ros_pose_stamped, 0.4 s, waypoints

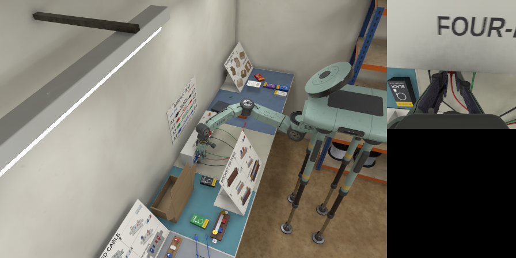R 769 290 54, 0 5 -100, 3 -100 -5, 15. Base. Camera 232 1380 1517, 34 -63 -70, -91 -41 -8
pose: {position: {x: 0.7694, y: 0.2897, z: 0.0541}, orientation: {x: -0.999, y: -0.017, z: 0.000, w: 0.027}}
gripper: {position: 0.0150}
base: {forward: 0.0000, left: 0.0000, turn_left: 0.000}

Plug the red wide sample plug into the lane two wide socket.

pose: {position: {x: 0.7852, y: 0.2894, z: 0.0545}, orientation: {x: -1.000, y: -0.015, z: -0.002, w: 0.026}}
gripper: {position: 0.0000}
